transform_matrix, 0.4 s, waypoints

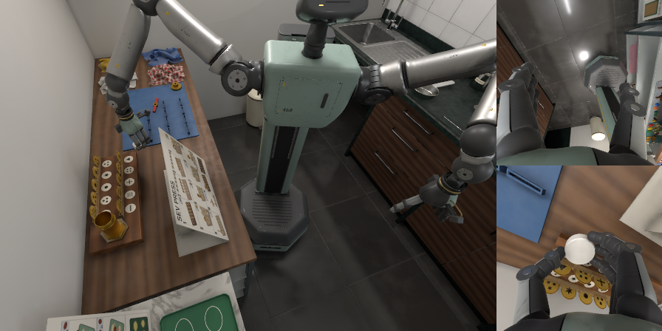R 108 -673 909, -1 0 -100, 59 81 0, 43, tips 0 -30 145, 23 21 146, 0 30 147, -23 23 146. L 435 372 1015, 0 0 -100, 0 -100 0, 126, tips 0 76 145, 23 -74 147, 0 -74 147, -23 -74 147. Base. Camera 822 -192 1706, -61 1 -79, -4 100 4
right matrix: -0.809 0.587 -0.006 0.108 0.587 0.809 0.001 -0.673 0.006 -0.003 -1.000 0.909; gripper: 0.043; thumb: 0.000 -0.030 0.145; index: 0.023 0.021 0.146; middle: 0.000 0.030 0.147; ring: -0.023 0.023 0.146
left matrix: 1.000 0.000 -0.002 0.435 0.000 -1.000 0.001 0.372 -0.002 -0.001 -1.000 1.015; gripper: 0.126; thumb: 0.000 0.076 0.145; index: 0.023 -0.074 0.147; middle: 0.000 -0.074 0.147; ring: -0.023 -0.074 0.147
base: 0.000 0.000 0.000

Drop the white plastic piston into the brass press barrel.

right matrix: -0.979 0.202 -0.005 0.221 0.202 0.979 0.003 -0.672 0.005 0.001 -1.000 0.935; gripper: 0.027; thumb: 0.000 -0.023 0.143; index: 0.023 0.021 0.145; middle: 0.000 0.020 0.145; ring: -0.023 0.020 0.145
left matrix: 1.000 0.000 -0.001 0.435 0.000 -1.000 0.001 0.372 -0.001 -0.001 -1.000 1.015
